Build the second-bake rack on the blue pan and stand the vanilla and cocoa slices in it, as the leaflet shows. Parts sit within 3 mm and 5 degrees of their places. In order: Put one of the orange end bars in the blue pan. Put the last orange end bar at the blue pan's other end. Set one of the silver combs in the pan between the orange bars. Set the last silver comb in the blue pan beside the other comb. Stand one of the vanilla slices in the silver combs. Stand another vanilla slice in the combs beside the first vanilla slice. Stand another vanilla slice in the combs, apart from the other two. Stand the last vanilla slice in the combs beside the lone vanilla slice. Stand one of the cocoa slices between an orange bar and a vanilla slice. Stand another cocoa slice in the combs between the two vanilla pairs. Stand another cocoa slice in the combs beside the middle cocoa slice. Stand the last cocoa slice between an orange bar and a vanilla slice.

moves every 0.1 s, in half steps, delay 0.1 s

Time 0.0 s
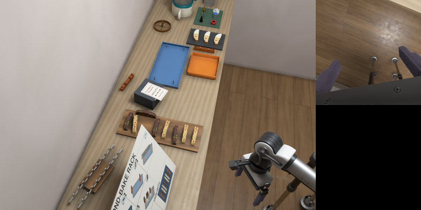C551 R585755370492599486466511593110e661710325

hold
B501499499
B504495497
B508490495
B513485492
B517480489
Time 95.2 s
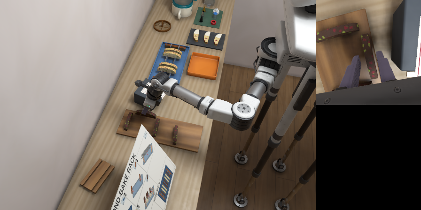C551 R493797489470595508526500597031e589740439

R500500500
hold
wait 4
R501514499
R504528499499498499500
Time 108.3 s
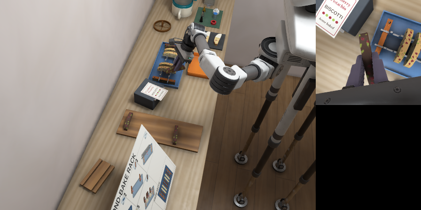C551 R529778544462592488471501596016e570714462

R492526626501546499500
R485530624503548500500
R480536623503548500500
R482540613503542500500
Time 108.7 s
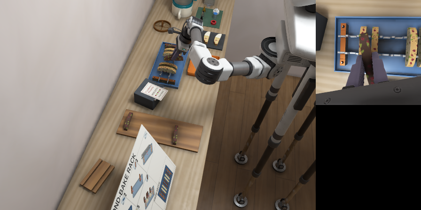C551 R527784570461592501503500600016e558718478

R483542595500536500500
R491528556500522500500
R496512521
hold
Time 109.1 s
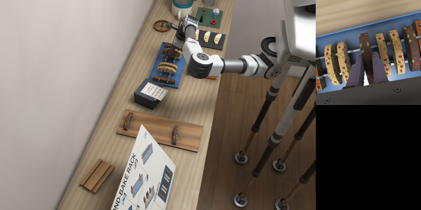C551 R524791586462592509524501597016e551724491

R499500499501500501500
R499500499
hold
R501506499
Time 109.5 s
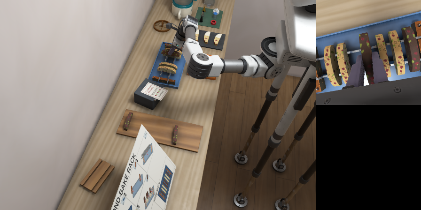C551 R524791586461592510524500597016e551724491

R503520500
R503532500
R501534499
R501530499
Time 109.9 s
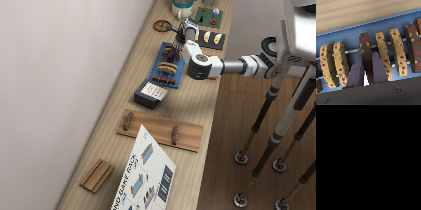C551 R524795586461592510524500597016e550726491

R500528500
R500524500500500500506
hold
hold
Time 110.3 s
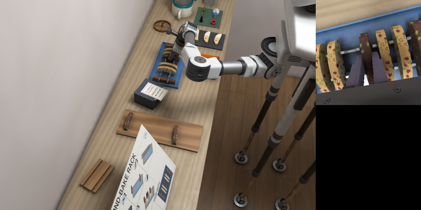C551 R524800586461592510524500597016e549729492

hold
hold
R500500500
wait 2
R499464499
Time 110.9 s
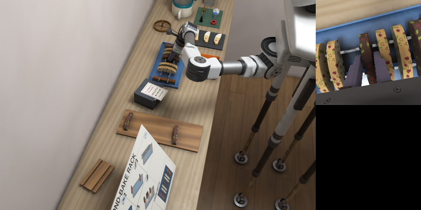C551 R525800586461592510524500597022e549729492

R496430490500496500504
R478424455500482500500
R458442418500464500507
R443456390500454500500
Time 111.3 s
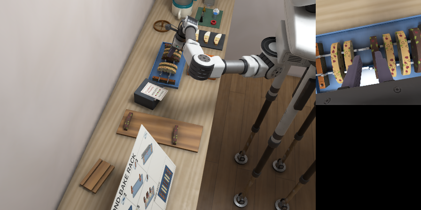C551 R522789580461592507516500599029e551724489

R442460383500450500503
R442466383500450500500
R442472383499450501500
R441480379499450501500
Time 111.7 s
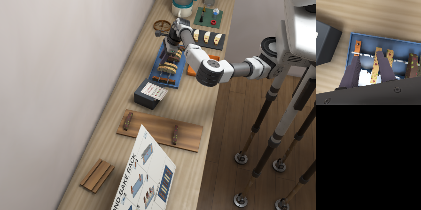C551 R510781557461592493482499598032e558719476

R441486379499450501500
R442494378499450501500
R442500381499450501500
R443504379500450500500
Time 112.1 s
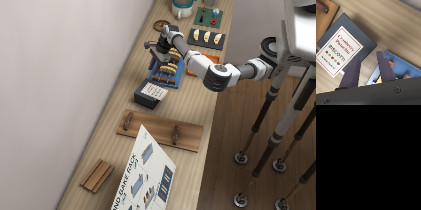C551 R499779532465591480449500586032e565717467

R442506381500450500500
R443514382499450501500
R443520382497450500500
R446528382497450500500e492530497
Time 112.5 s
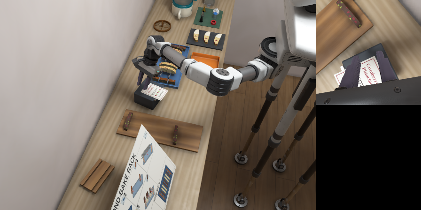C551 R487781508474591469422500563032e567719463

R446534385499450501500
R447540389499452501500
R450542398499456501500
R465556430499468501500
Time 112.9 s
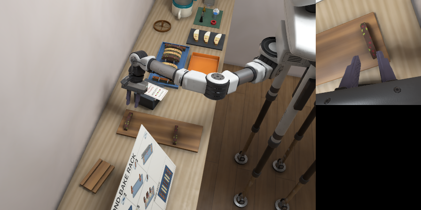C551 R477788484487591461406501533032e564725464

R482564464499484501500
R492546491499496501500
hold
hold
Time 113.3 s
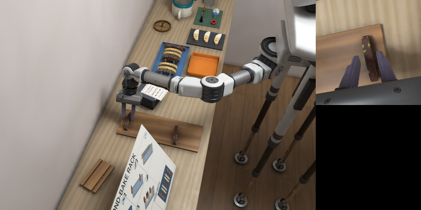C551 R473798477491591459402500522032e561732466

hold
hold
R501514499
R501526499
R501534499
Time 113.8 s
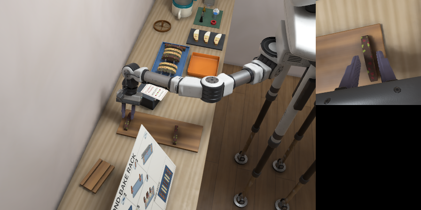C551 R473798477491591459402500522032e561732466

R500530500
R500520500
hold
hold
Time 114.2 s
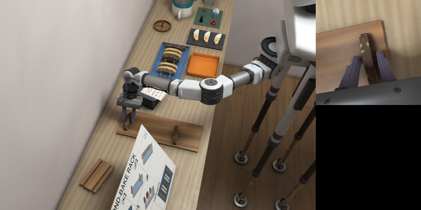C551 R474804477491591459402500522032e561735466

R501500501500500500481
hold
hold
hold
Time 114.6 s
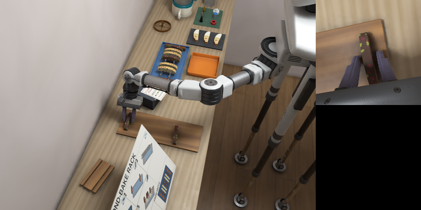C551 R474804477491591459402500522031e561735466

hold
hold
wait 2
R500458500
R503418506500502500500
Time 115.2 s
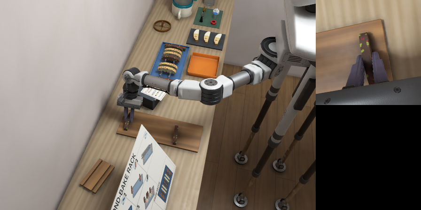C551 R474804477491591459402500522016e561735466

R515402533501516501500
R530420563500532500500
R540430584500542500500
R543434590500544500500
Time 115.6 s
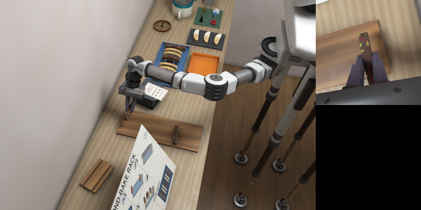C551 R476788483486591461405499532016e564726464

R547438594501546499500
R548446598500548497500
R550458602500548500500
R550470605500546500500
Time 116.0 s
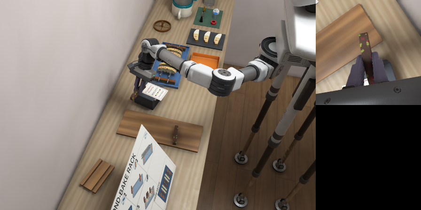C551 R485775502474591467421500561016e569717462

R551482607501546499500
R553490611501548499500
R554498612500548500500
R555504614500546500500
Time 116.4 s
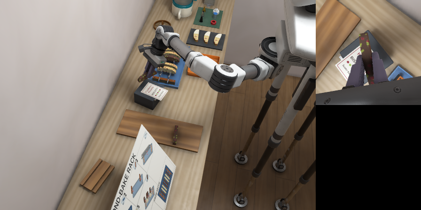C551 R496771524465591477445500583016e569713464

R554512612501546499500e476512527
R554520609501546499500
R554532607500548500500
R553540605500548500500
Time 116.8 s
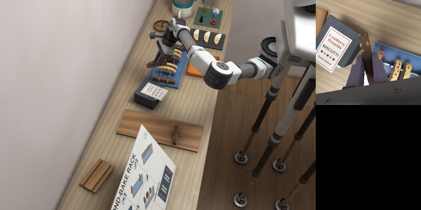C551 R506773547460591490474500597016e564715469

R551548604500548500500
R550554600501546499500
R547560591501542499500
R542558577500536500500
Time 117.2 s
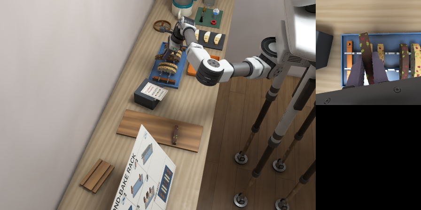C551 R517782568458591503508500600016e558719478

R524536547501522501500
R510514518
hold
hold
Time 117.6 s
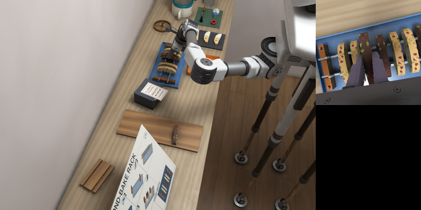C551 R522790579459591511524500597016e554724483

hold
R501514499
R501530499
R503540500
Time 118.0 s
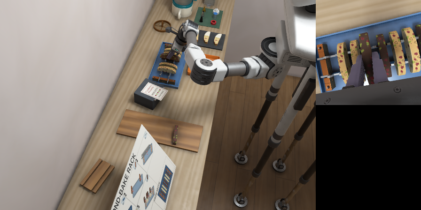C551 R523792578459591511524500597016e554724483

R501536499
R501534499
R500530500500500500510
R500520500500500500506
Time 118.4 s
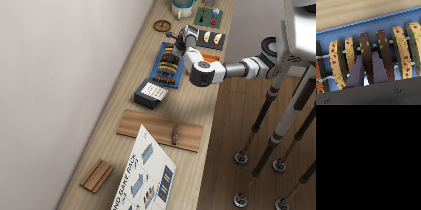C551 R523799578459591511524500597016e553728483

hold
hold
hold
hold
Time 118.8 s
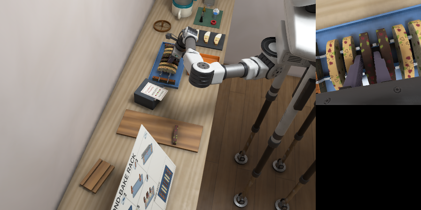C551 R523801578459591511524500597022e552729484

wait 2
R499464499
R499430490500496500504
R501422452500480500500
R504442410499462499507
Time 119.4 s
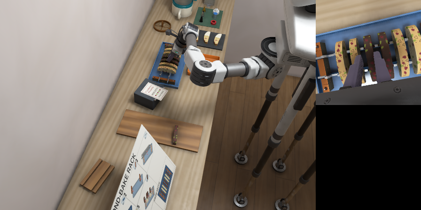C551 R523792577459591510522499598022e553726483

R503454380499452499500
R503458371500448497510
R504464367500446497500
R506472369499446499500
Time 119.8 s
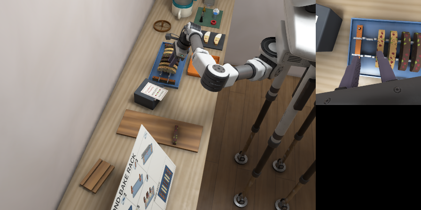C551 R524783553459591496489499599032e563718469

R504480367499446499500
R506486366499446499500
R506494363500446497500
R507498364500448497500
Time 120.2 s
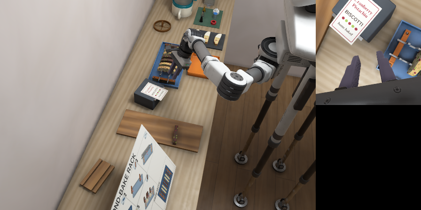C551 R525779526464592481453500588032e577715455

R507504367500448497500
R507506367499446499500
R507514367500446500500
R507520370500446500500
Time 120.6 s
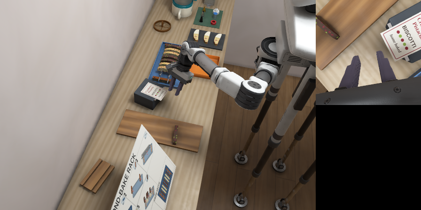C551 R527779499475592471424500565032e592714444

R508528371500448500500
R508534374500448500500
R508538377501448499500
R507542387501452499500
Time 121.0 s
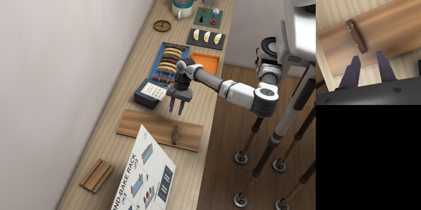C551 R529786473487593464406500533032e604717437

R504554421500466500500
R502562459499484501500
R500546489
R501518499499500499500
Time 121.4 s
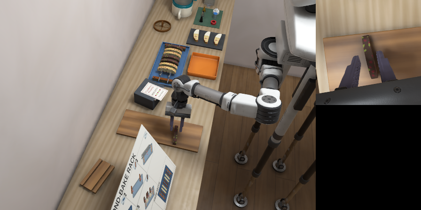C551 R530797458495593463401500513032e608722434

hold
R500498500500500500500
R499500501
R499508501
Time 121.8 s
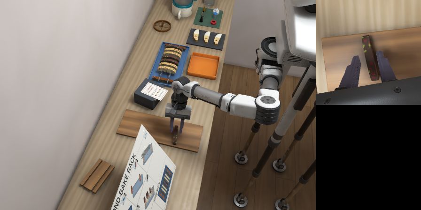C551 R530797458495593463401500513032e607723434

R500522503
R500534503501498501500
R500536503e497526494
R500526500e494524497
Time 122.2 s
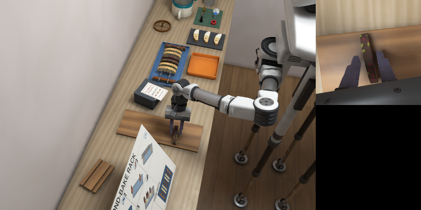C551 R530802459495593463401500512032e607725434

R500514500e500510497
hold
hold
R500498500500500500481
hold
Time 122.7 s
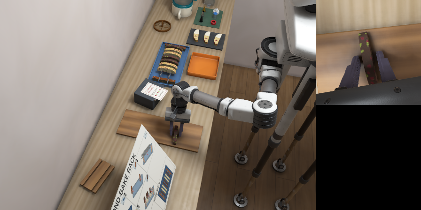C551 R530805459495593463401499512032e606728433

hold
hold
hold
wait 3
R500456503500502500500
